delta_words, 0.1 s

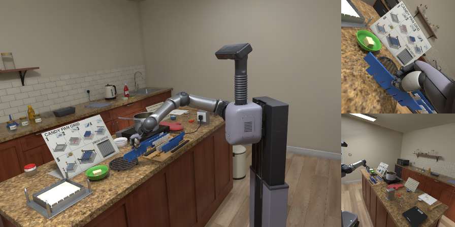R -242 522 1240, -10 99 8, -81 -13 57, 0, tips 12 35 104, 20 44 105, 4 45 105, -8 36 47. Base. Camera 657, -2 26 97, 100 8 0

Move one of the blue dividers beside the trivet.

R left 8 down 42 near 16 tipaway 0t505530483i496485492m500486492r500500500 B500500500
